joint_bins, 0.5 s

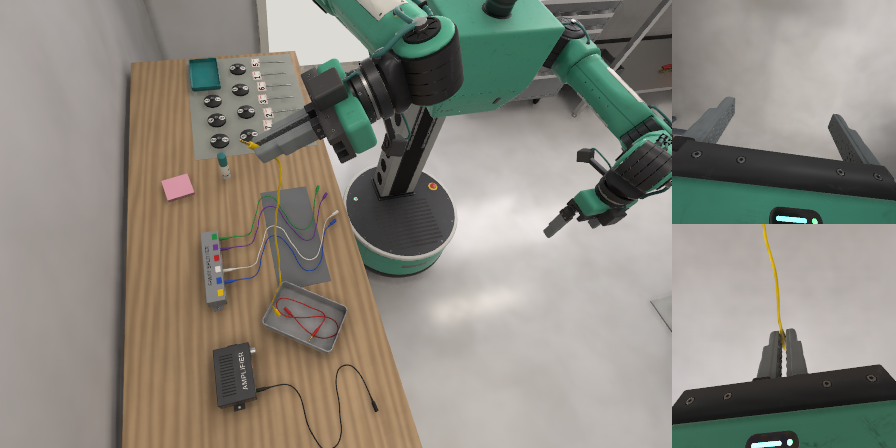R joints -24 140 27 67 68 -95 81, 591 -684 591, 6 -90 -42, 100 6 1, 6. L joints 88 6 -63 74 80 -116 66, 632 -27 260, 0 0 -100, 0 100 0, 110. Torso joints 612. Camera 910 -712 934, -49 21 -85, 25 96 9

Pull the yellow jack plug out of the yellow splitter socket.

127 127 131 127 127 128 125 1 128 128 128 128 128 128 128 255 128
